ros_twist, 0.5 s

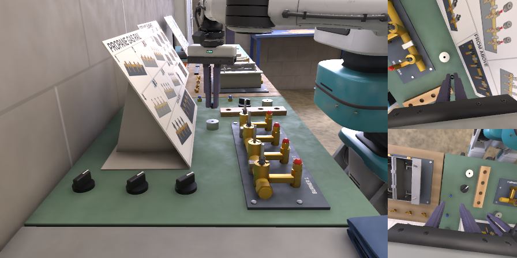R 360 -281 147, 0 0 -100, 1 100 0, 47. L 423 -95 54, 1 0 -100, 96 -27 1, 11. Base. Camera 431 757 316, 5 -93 -37, -100 -4 -3

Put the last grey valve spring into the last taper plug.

right_twist: {linear: {x: 0.000, y: 0.000, z: 0.000}, angular: {x: 0.00, y: 0.00, z: 0.00}}
right_gripper: {position: 0.047}
left_twist: {linear: {x: -0.070, y: 0.229, z: 0.089}, angular: {x: 0.00, y: -0.01, z: -0.03}}
left_gripper: {position: 0.000}
cmd_vel: {linear: {x: 0.000, y: 0.000}, angular: {z: 0.000}}
